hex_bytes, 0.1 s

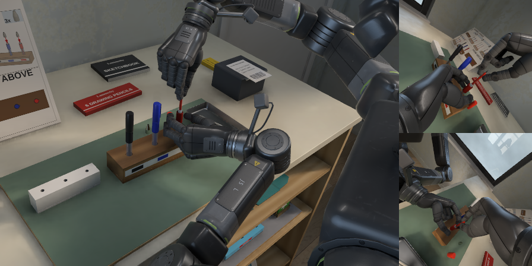R 11 415 689, -3 100 -6, -45 -6 -89, 0, tips 15 39 124, 16 55 125, 7 44 66, -10 42 59, -21 39 54. L 14 483 689, -48 21 85, 87 0 49, 25, tips 15 -26 125, 23 -66 125, 6 -67 125, -10 -40 66, -22 -39 60. Base. Camera 1376, 7 60 80, 99 -12 0

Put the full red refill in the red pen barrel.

80380085B800800800FFF800800800800800800800800800800800800800800800800800800800800800BBE800800800800800800800800800800800800800800800800800800
